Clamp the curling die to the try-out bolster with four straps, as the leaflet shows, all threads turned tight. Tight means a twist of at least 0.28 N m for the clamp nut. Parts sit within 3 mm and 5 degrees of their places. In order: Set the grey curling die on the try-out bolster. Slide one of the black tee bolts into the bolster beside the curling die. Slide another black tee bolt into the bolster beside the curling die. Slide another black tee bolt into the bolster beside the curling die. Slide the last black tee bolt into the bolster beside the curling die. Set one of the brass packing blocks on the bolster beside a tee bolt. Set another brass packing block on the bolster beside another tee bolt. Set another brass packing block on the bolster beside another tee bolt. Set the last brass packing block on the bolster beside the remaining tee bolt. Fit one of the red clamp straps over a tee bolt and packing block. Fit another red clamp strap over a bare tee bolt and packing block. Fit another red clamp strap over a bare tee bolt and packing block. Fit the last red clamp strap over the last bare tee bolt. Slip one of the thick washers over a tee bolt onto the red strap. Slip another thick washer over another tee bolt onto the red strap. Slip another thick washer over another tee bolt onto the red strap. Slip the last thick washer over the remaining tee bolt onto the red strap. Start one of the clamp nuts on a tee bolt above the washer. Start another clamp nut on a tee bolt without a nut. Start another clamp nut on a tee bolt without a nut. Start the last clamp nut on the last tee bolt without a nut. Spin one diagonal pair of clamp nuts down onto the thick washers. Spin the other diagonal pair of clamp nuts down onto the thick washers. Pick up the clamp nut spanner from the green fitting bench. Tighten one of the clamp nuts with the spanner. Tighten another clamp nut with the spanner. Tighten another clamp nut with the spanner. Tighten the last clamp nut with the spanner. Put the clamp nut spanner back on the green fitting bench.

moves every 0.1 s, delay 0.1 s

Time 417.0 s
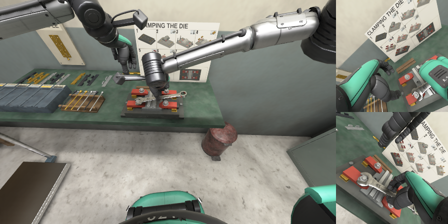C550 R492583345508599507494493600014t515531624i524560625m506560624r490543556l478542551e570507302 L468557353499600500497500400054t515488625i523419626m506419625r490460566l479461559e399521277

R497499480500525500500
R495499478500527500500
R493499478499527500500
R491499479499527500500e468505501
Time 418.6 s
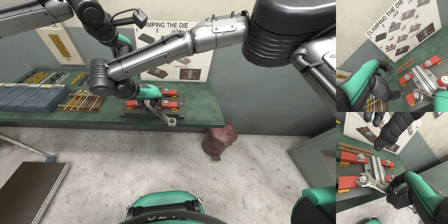C550 R487583327510599500569493572014t514532624i524561625m506561625r490543556l478542551e545509303 L468557353499600500497500400054t515488625i523419626m506419625r490460566l479461559e399521277

R491500491500513501500t502520493e489515502
R493500494500510500500e490515502
R496499497t502522492i498486495m499488495e495508501
Rt503524491i497485495m499487494e498502500
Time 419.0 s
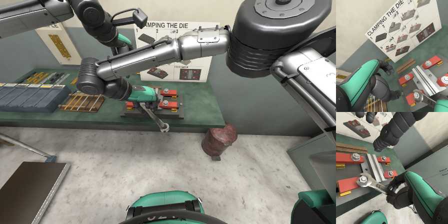C550 R484583325510599498580493559014t514532624i524561625m506561625r490543556l478542551e541514303 L468557353499600500497500400054t515488625i523419626m506419625r490460566l479461559e399521277

hold
hold
R501500500500497501500t503523491
R503499501500495501500e509503503
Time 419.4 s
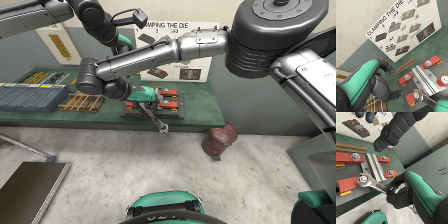C550 R484583325510600498580493559014t514532624i523561625m506561625r490543556l478542551e540515303 L468557353499600500497500400054t515488625i523419626m506419625r490460566l479461559e399521277

R504498500500494500500t503522492i499486495m500488495
R506499499499496500500e506494500
R511498494500498500500e510485498
R516496490500499500500e511481496
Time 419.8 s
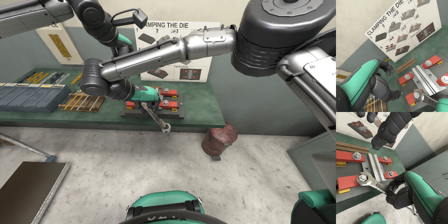C550 R486583325509600498576494564014t516531624i524560625m507560625r490543556l478542551e543514304 L468557353499600500497500400054t515488625i523419626m506419625r490460566l479461559e399521277

R515495489t501521493i497488496m499491496e512484497
R511497491i497489496
R506498495t501520493
R502500498t501519494m499491496
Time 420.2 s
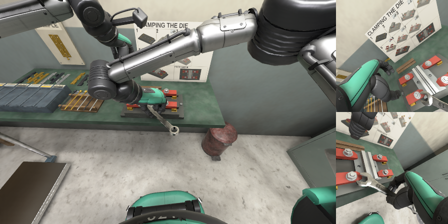C550 R492582321509600498576494565014t515531624i523560625m507560625r490543556l478542551e548508303 L468556353499600500497500400054t515488625i523419626m506419625r490460566l479461559e399521277

hold
Ri499490496
R500499500t502520493
R503499503500497500500
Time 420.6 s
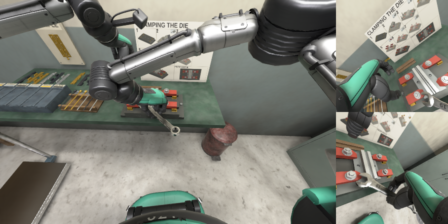C550 R492582321510600498576494565014t514530625i523560625m507560625r490543556l478542551e548508303 L468557353499600500497500400054t515488625i523419626m506419625r490460566l479461559e399521277

R506498507500492500500
R511498515501484500500t502522492i498489496
R514498521501477501500t503523492m499490495
R516498527501472501500
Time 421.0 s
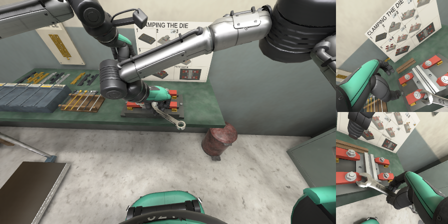C550 R495581325510600500564493576014t514531624i524560625m507560625r490543556l478542551e553507303 L468557353500600500497500400054t515488625i523419626m506419625r490460566l479461559e399521277

R515498531500468500500t503524492m499489495e540494496
R511499534500466500500t503524491e538494494
R507499535501466500500
R503499532501469501500
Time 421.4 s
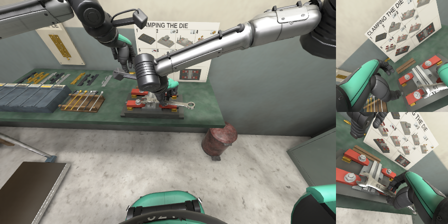C550 R500581339509600504523494597014t514531624i524560625m506560625r490543556l478542551e568505302 L468557353499600500497500400054t515488625i523419626m506419625r490460566l479461559e399521277

R501499528501473501500
R499498520501480500500
R499499513500488500500
R498499506500494501500
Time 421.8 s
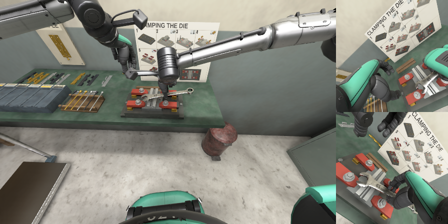C550 R500581349507599508488493599014t514531624i524560625m506560625r490543556l478542551e579507300 L468557353499600500497500400054t515488625i523419626m506419625r490460566l479461559e399521277

hold
hold
hold
R499500499
R497500498
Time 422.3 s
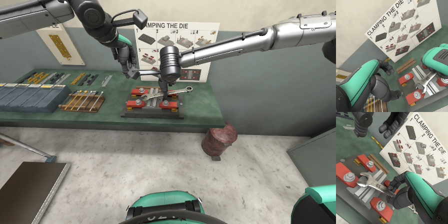C550 R500581350506600508485493599014t514531624i524560625m506560625r490543556l478542551e580508300 L468557353499600500497500400054t515488625i523419626m506419625r490460566l479461559e399521277

R494501497
R492501497e490498502
R491501497
R492500497
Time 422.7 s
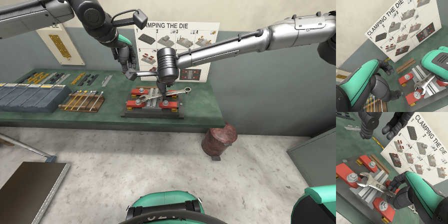C550 R498582349506600508485493599014t514531624i524560625m506560625r490543556l478542551e578508301 L468557353499600500497500400054t515488625i523419626m506419625r490460566l479461559e399521277

R494500497
R496500497
hold
hold
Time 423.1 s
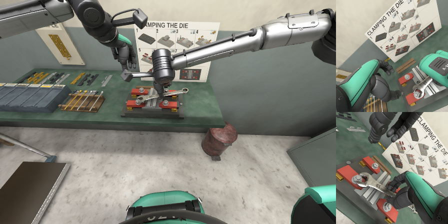C550 R495582348506600508485493599014t514531624i524560625m506560625r490543556l478542551e576508302 L468557353499600500497500400054t515488625i523419626m506419625r490460566l479461559e399521277

hold
R498499499
R496500498
R494500497
R493501497
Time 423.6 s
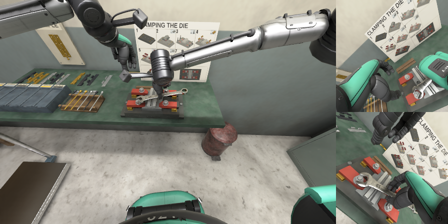C550 R494582348506600508485493599014t514531624i524560625m506560625r490543556l478542551e575508302 L468557353499600500497500400054t515488625i523419626m506419625r490460566l479461559e399521277

R495500497
R498500497500502500500
R500499494500507500500
R501499489500513500500
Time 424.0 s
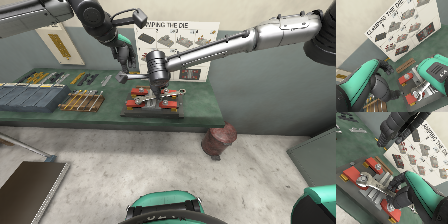C550 R492583347506600508486493599014t514531624i524560625m506560625r490543556l478542551e573508302 L468557353499600500497500400054t515488625i523419626m506419625r490460566l479461559e399521277

R500499484500519500500e483495501
R499500480500522500500e478497502
R499499482500519500500i498487495m499487494e480499502
R498499487499513500500e485499501
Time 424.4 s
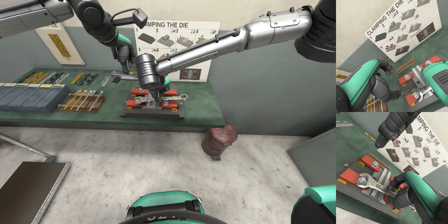C550 R492583341507600507511493599014t514532624i524561625m506562625r490543556l478542551e567507303 L468557353499600500497500400054t515488625i523419626m506419625r490460566l479461559e399521277

R499500492499507500500t504523491
Rt504524491
hold
hold
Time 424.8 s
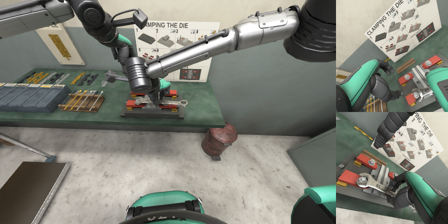C550 R492583339508600505523493597014t514532624i524561625m506562625r490543556l478542551e563507303 L468557353499600500497500400054t515488625i523419626m506419625r490460566l479461559e399521277

R500499500500497499500
R500499502500494499500
R502499503500494500500
R505498503500496501500
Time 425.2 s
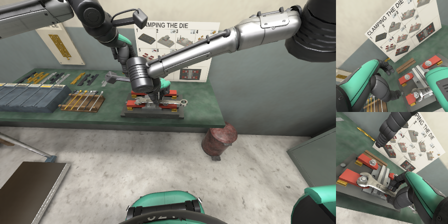C550 R492583339508599506518493598014t514532624i524561625m506561625r490543556l478542551e564507303 L468557353499600500497500400054t515488625i523419626m506419625r490460566l479461559e399521277

R513497503
R518496503
R518497502
R514497501
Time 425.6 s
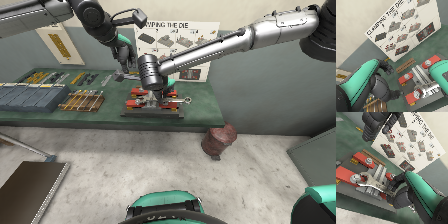C550 R498582341507600506516493599014t515532624i524561625m506561625r490543556l478542551e570507302 L468557353499600500497500400054t515488625i523419626m506419625r490460566l479461559e399521277

R508498500
hold
R500500500499500499500
hold
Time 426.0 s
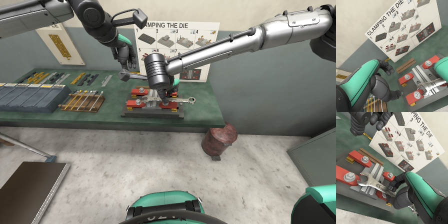C550 R501582341507600506516493599014t515532624i524561625m506561625r490543556l478542551e574506302 L468557353499600500497500400054t515488625i523419626m506419625r490460566l479461559e399521277

R500499499500500500500
hold
hold
R500495500 L499496500
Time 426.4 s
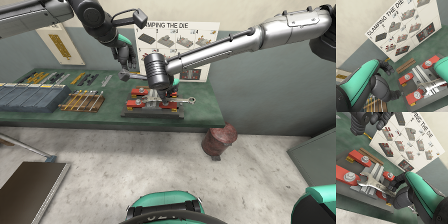C550 R501582341508600506516493599014t515532624i524561625m506561625r490543556l478542551e573507302 L468557353499600500497500400054t515488625i523419626m506419625r490460566l479461559e399521277

R500491502 L498493500
R500486509500498500500e502494497 L491491499500501500500
R500485517500497500500e502494497 L482491497500502500500
R501488529500495500500e502499499 L468494496500504500500
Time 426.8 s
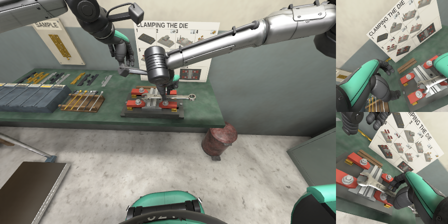C550 R501578344508600506514493599014t515532624i524561625m506561625r490543556l478542551e574505301 L465554353499600500496500400054t515488625i523419626m506419625r490460566l479461559e398521276

R501493538500493500500e500505502 L457499496500505500500
R501498542500493500500e499509504 L449505496500505500500
R501502539501493500500e496510505 L447507495500506499500
R501508529501495500500e495510505 L451507495500505500500
